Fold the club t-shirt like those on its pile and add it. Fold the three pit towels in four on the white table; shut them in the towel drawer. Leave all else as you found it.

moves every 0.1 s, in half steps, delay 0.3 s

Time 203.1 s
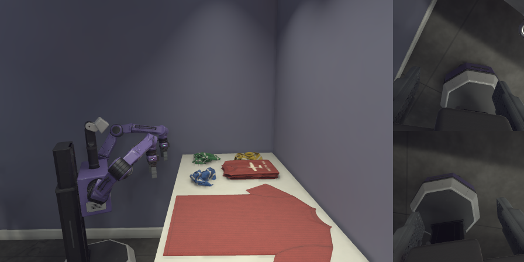C512 R427649629500600500534500406094e402608550 L431656731500600500534500406094e348595723

hold
R500498500 L500498500
R500492500e500492500 L500492500e500492500
R500482500e500482500 L500482500e500482500
R500470500e500470500 L500470500e500470500
R498460500e500460500 L500460500e500460500
R498450500e500452500 L500450500e500452500
R500442500e498446500 L500442500e500446500
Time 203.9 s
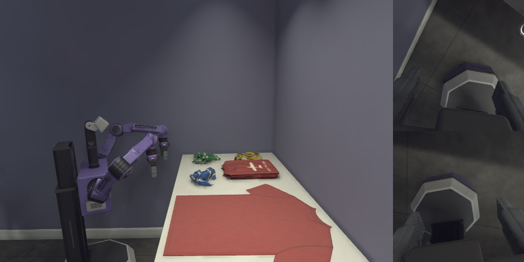C512 R427647629500600500534500406094e402607550 L431654731500600500534500406094e348594723

R500434500e497440503 L500434500e500444498
R500436500e496442501 L500438500e500444498
R500442500e498444500 L500442500e500446498
R500448500e500446500 L500446500e500446500
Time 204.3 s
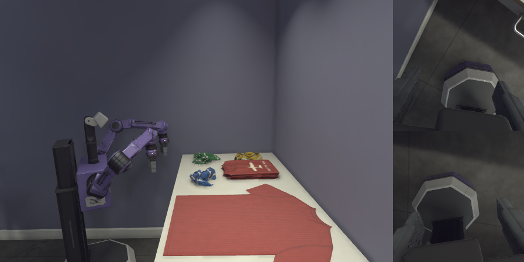C512 R427639629500600500534500406094e402600550 L431645731500600500534500406094e348587723

R500448500e500446500 L500446500e500446500
R500446500e500446500 L500446500e500446500
R500446500e500448500 L498448500e500446500
R500446500e500446500 L500446500e500446500
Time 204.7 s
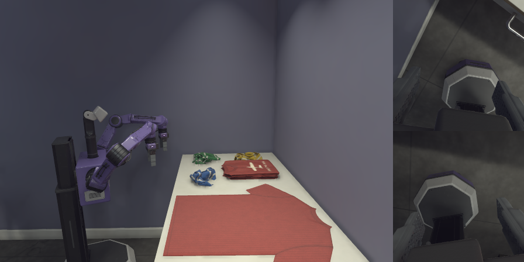C512 R427629629500600500534500406094e402590551 L431635731500600500534500406094e348578722

R500444500e500446500 L500444500e500446500
R500446500e500446500 L500444500e500446500
R500446500e500446500 L500448500e500446500
R500446500e500446500 L500446500e500446500
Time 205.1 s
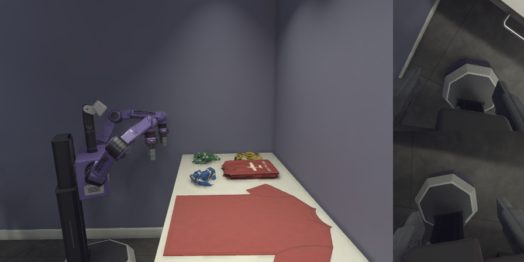C512 R427621629500600500534500406094e402581551 L431628731500600500534500406094e348569722

R500446500e500446500 L500448500e500446500
R500448500e500448500 L500448500e500446500
R500448500e500446500 L500446498e500446500
R500446500e500446500 L500444500e500446500
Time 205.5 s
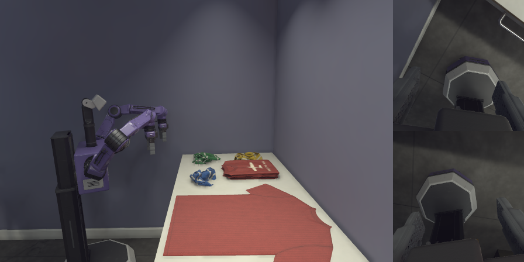C512 R427611629500600500534500406094e402572551 L431617731500600500534500406094e348560722

R500446500e500446500 L500446500e500446500
R498446500e500448500 L500448500e500446500
R498448500e500448500 L498448500e500446500
R500446500e500446500 L500446500e500446500
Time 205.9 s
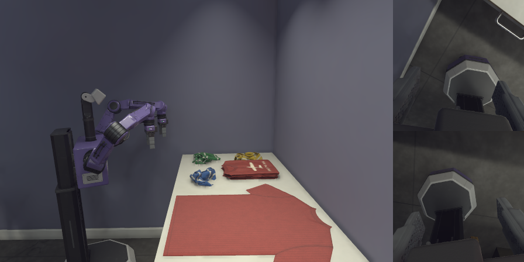C512 R427602629500600500534500406094e402563551 L431608731500600500534500406094e348551722

R500446500e500446500 L500444500e500446500
R500446500e500446500 L500446500e500446500
R500446500e500446500 L500446500e500446500
R500446500e500446500 L500446500e500446500
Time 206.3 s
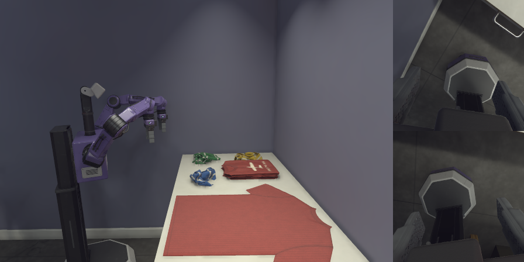C512 R427593629500600500534500406094e402554551 L431599731500600500534500406094e348542722

R500446500e500446500 L500448500e500446500
R500452500e501448498 L500452500e500446502
R500460500e505452497 L500460500e500448502
R500470500e503464497 L500470500e499460502
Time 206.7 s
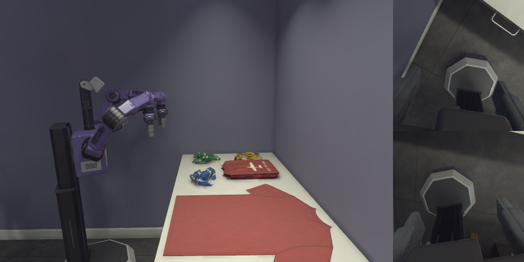C512 R427584629500600500534500406094e402545551 L431590731500600500534500406094e348533722

R500480500e501478498 L498482500e499474502
hold
L500494500
hold
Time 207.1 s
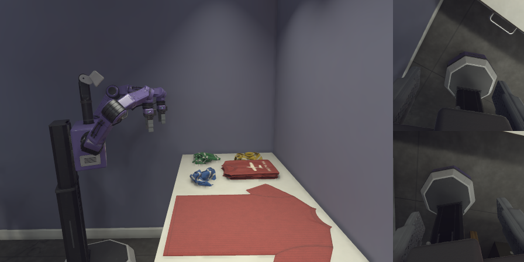C512 R427577629500600500534500406094e402537550 L431584731500600500534500406094e348524723

hold
hold
hold
B500500496
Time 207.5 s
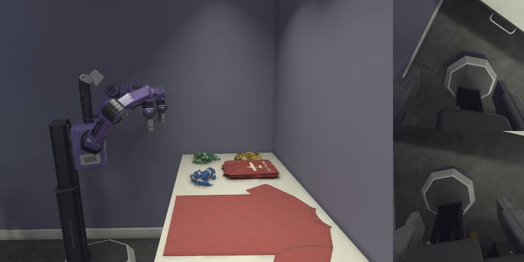C512 R427577629500600500534500406094e402536550 L431583731500600500534500406094e348523723

B500500489
R500500498 B500500480
B500500472
L501500496 B500500464
B500500457
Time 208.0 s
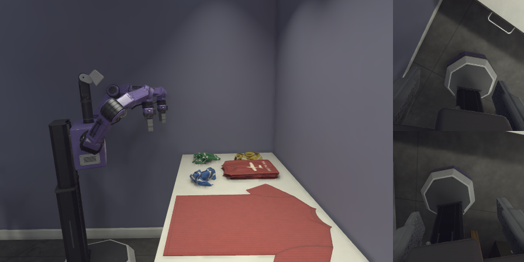C512 R426576628500600500532500405094e401536549 L433583729500600500532500405094e349523722

B500500450
R500500498 B500500443
L500498498 B500500437
B500500432
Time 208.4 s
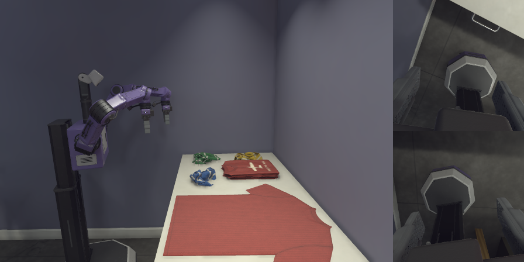C512 R425577615500600500521500402094e392536541 L443583715500600500521500402094e358523719

B500500428
R498498499 L500498498 B500500424
B500500421
L500500498 B500500419
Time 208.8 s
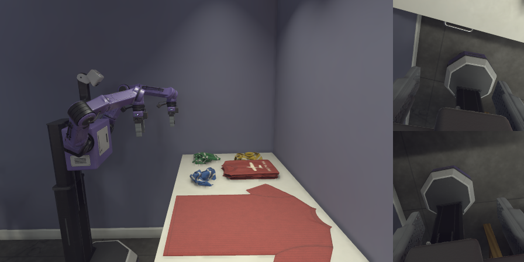C512 R419577595500600500502500400094e373536530 L457583690500600500502500400094e373523710

B500500418
B500500417
B500500417
B500500419
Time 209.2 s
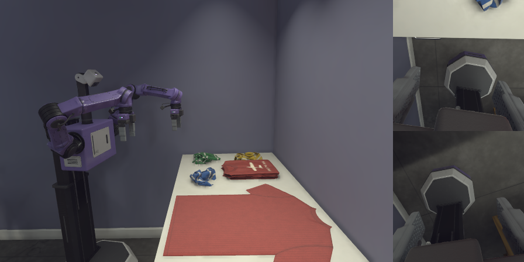C512 R407577573500600500478500402094e347536520 L466583656500600500478500402094e389523696

B500500421
B500500424
B500500427
B500500432
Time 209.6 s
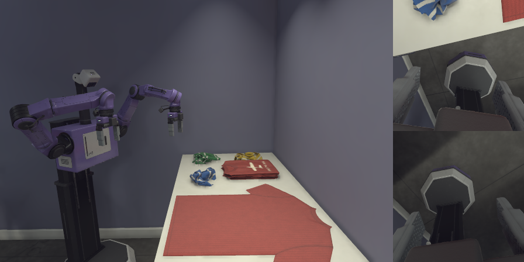C512 R391577555500600500457500410094e318536517 L467583623500600500457500410094e402523677

B500500438
B500500444
B500500450
L501500504 B500500457
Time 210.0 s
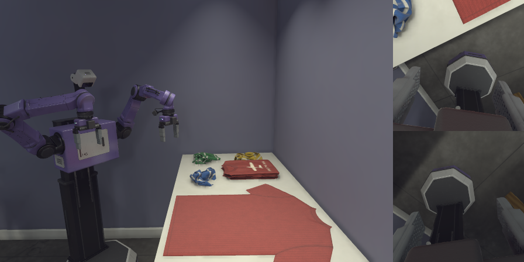C512 R372577542500600500439500421094e292536521 L461583591500600500438500421094e410523658

R502500501 B500500465
B500500473
B500500481
L502500501 B500500489
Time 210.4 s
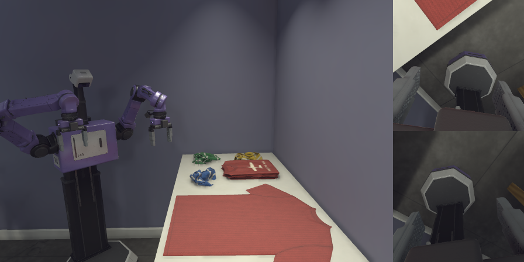C512 R357577535500600500427500432094e275536526 L453583570500600500427500432094e412523644

R502500501 L503498503 B501500496
B506500500
L502500501 B513500501
B521500500
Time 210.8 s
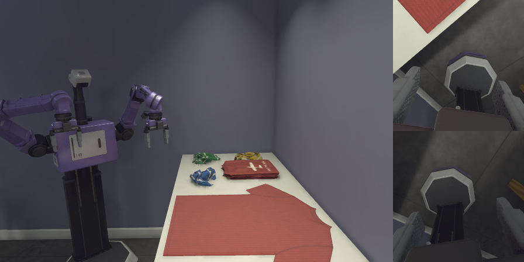C512 R351577533500600500423500436094e268536529 L448583562500600500423500436094e413523638

B528500500
B536500500
B542500501
B548500501
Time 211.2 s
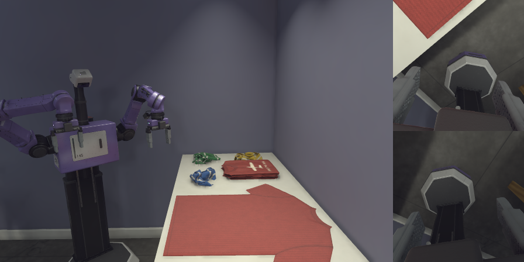C512 R355576529500600500423500436094e272536526 L453583558500600500423500436094e416523635

B554500501
R501500498 B559500500
B563500500
B566500500
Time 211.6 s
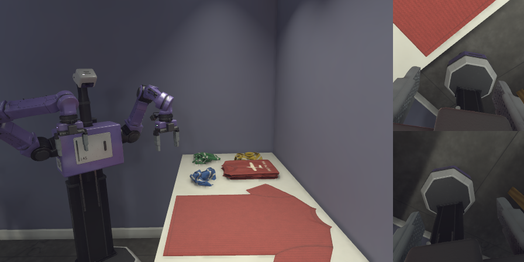C512 R367576514500600500423500436094e283536512 L465583543500600500423500436094e427523621

B569500500
B571500500
B572500501
B572500501
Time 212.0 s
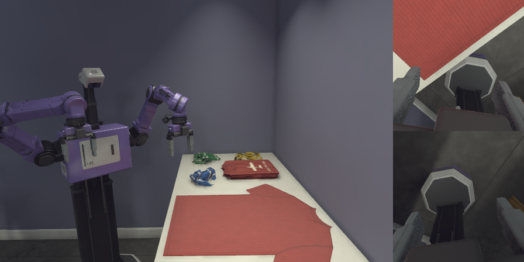C512 R385577492500600500423500436094e300536491 L483583522500600500423500436094e444523600

B571500501
B569500500
B567500500
B564500500
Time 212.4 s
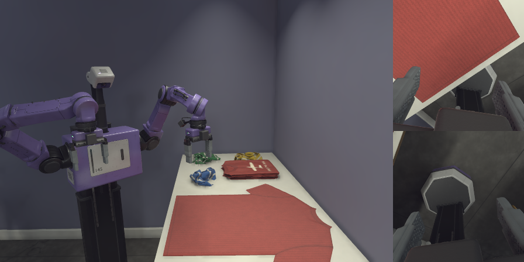C512 R406577468500600500423500436094e320536467 L503583498500600500423500436094e464523576

B560500501
B555500501
B549500500
B543500500
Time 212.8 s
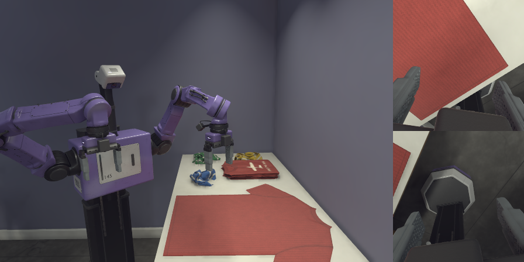C512 R424577445500600500423500436094e339536444 L521583476500600500423500436094e483523554

B537500500
B530500500
B522500500
B515500500
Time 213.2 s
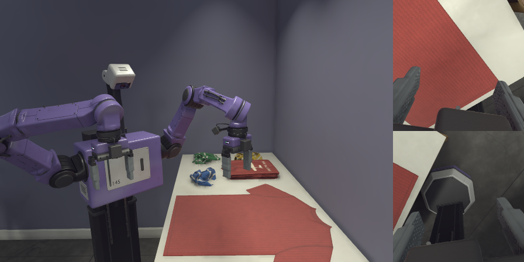C512 R436577431500600500423500436094e353536427 L534584461500600500423500436094e497523537

hold
B502500504
B500500512
B500500523
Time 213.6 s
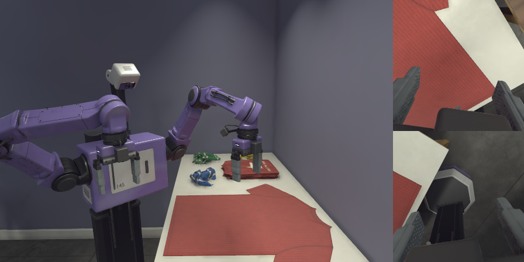C512 R443577423500600500423500436094e360536419 L541584453500600500423500436094e503523529

B499500534
R504500501 L504502501 B500500544
L503500503 B500500553
R503500503 B500500560
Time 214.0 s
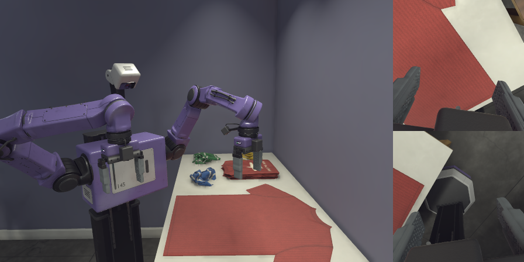C512 R447576425500600500426500432094e364536417 L543583459500600500426500432094e504523532

L501498504 B500500567
B500500572
B500500577
B500500579
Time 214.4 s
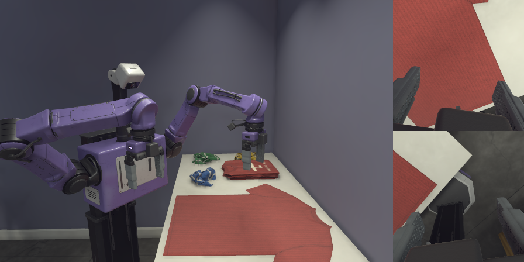C512 R464577432500600500438500421094e381536411 L552583482500600500438500421094e501523546

L499500502 B500500580
B500500579
B500500577
B500500573
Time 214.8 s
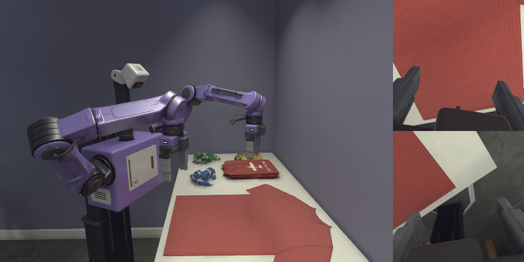C512 R482577444500600500456500410094e407536407 L558583512500600500456500410094e494523566

B500500568
B500500562
B500500554
L500498498 B500500545
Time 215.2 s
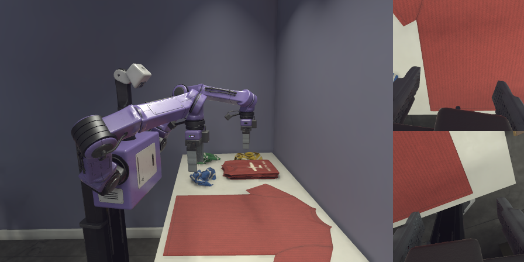C512 R500577465500600500480500402094e434536410 L556583550500600500480500402094e482523584

B500500535
R499500496 L501500496 B500500525
B500500514
L501500494
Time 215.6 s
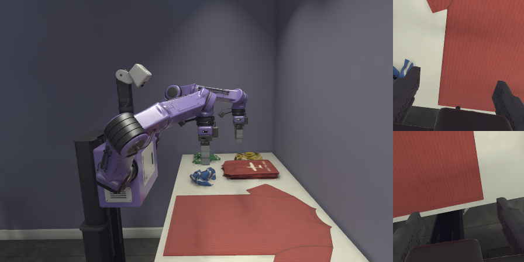C512 R508577480500600500495500400094e453536415 L551583572500600500495500400094e471523595

hold
hold
hold
R498498500
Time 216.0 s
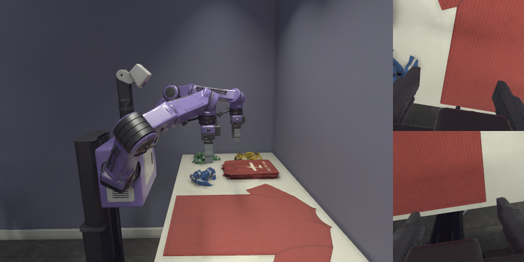C512 R509577483500600500499500400094e459536417 L549583577500600500499500400094e468523598

hold
hold
hold
R494514518 L505512505500496498500
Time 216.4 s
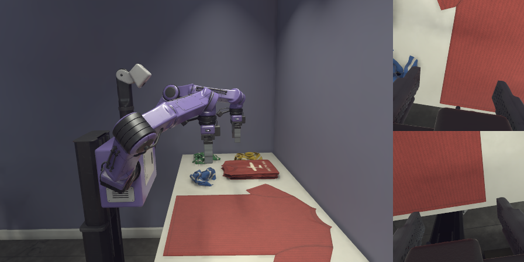C512 R509577483500600500499500400094e459536417 L549583576500600500499500400094e468523597

R486528538500500500494 L513524509501494498494
R477548567500498500500 L521542518501490496500
R471560585500498500491e533492535 L528554522503486493496
R467570596e542492546 L533560525502484491500
R466574601500498500496e545492553 L533564525502482491495
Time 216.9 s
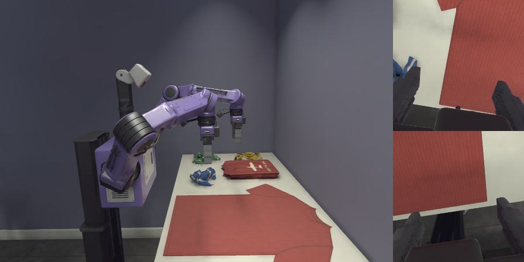C512 R508578485500600500499500400092e459535418 L550585576501600500501500400088e468523597

R464574601502496500500e548490563 L533564525502482491500
R464574601502496500496e549492568 L533564525502482491496
R465576603e549492577 L533562525502484491500
R465576603502498500496e547496585 L533562525502484491496
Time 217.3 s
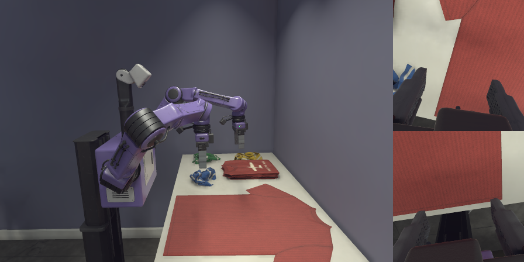C512 R503589500500600499500499400079e465534425 L555594580504600501509501400079e471525597

R465576603502498500500e545500592 L533564525502484491500
R465574603502496500496e544504597 L533564525502482491496
R465574603e541508603 L533564525502482491500
R463574603502498500496e536514607 L533564525502482491497
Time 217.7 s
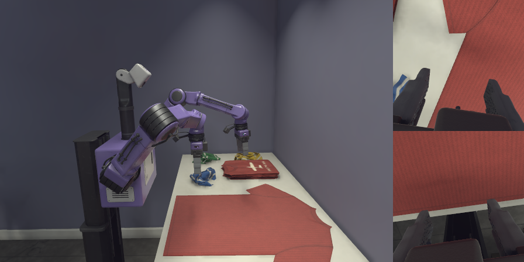C512 R497602516500600499502499400071e473532438 L560605584509600503519502402071e476528597

R463574603502498500500e530520610 L531564528504484491500
R463576603502498500496 L531562526504484491495
R465574603 L533562525502484491500
R464576601502498500496 L533562525502482491496
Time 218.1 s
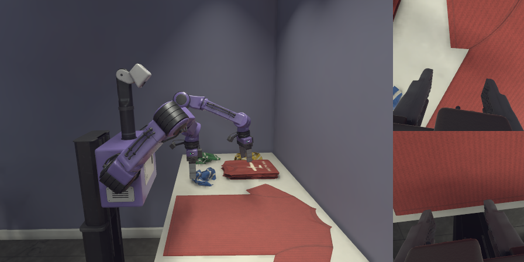C512 R492614533500600499503499400063e480533455 L566616589513599505529502404064e481532596

R465576603e508544613 L533564525502482491500
R468572598502496500500e508552603 L530560524502484491500
R475550570e522560565 L523542517
R486526538e536564520 L513522509501494496500
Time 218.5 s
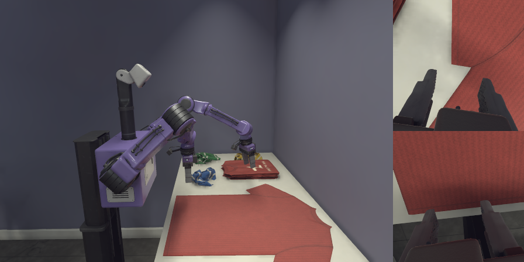C512 R486626550500600499504499400055e483537474 L571626593517598508538501408055e486538595

Re549572488
Re550578478
Re546584479
R502502501500500500496e541588482 L500500500500500500496
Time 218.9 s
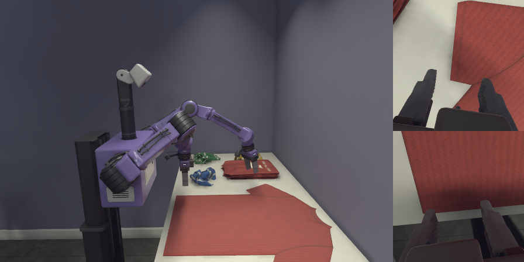C512 R481636563500600499506499400055e486546487 L575634597519598510545501411055e490543594

R495516522e528588506 L505512505500498498500
R484538553500500500494e509584545 L515532513501492496500
R475550568e491566568 L521544518503488495500
R476548565e483546566 L521540518503488495500
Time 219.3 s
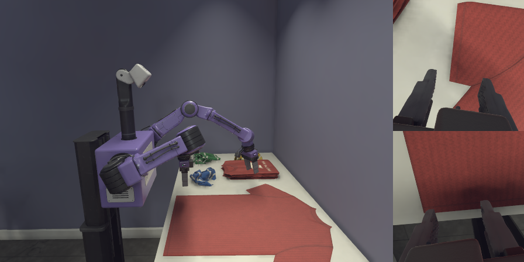C512 R481636563500600500506500400055e494560483 L575635596520597511545501411055e490543594

R484534545 L513528511
L507512504
hold
L500500500500500498500
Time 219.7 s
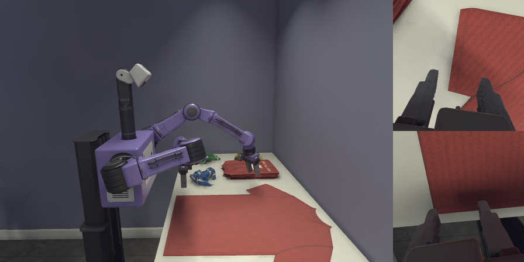C512 R478643572500600499506500400049e494571492 L578640599521597513550501413051e493547593

hold
R500500502500498500500
L500500500
hold
